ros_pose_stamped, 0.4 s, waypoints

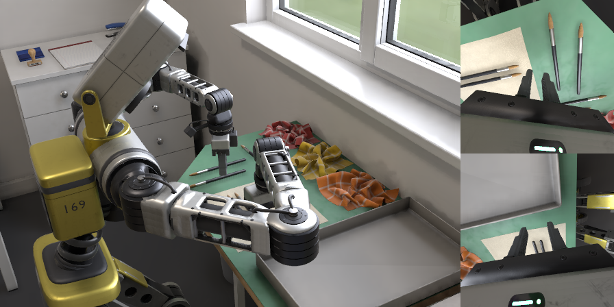R 345 -182 71, 0 0 -100, -100 1 0, 40. L 365 124 65, 0 -1 -100, 45 89 -1, 21. Base. Camera -151 -1078 875, 35 79 -50, 90 -44 -5
right_pose: {position: {x: 0.3447, y: -0.1817, z: 0.0711}, orientation: {x: 0.703, y: -0.711, z: -0.001, w: 0.001}}
right_gripper: {position: 0.0399}
left_pose: {position: {x: 0.3648, y: 0.1242, z: 0.0652}, orientation: {x: 0.233, y: 0.973, z: -0.003, w: 0.000}}
left_gripper: {position: 0.0206}
base: {forward: 0.0000, left: 0.0000, turn_left: 0.000}

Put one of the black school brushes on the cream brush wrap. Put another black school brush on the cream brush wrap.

left_pose: {position: {x: 0.3623, y: 0.1655, z: 0.0331}, orientation: {x: 0.022, y: 1.000, z: 0.000, w: 0.001}}
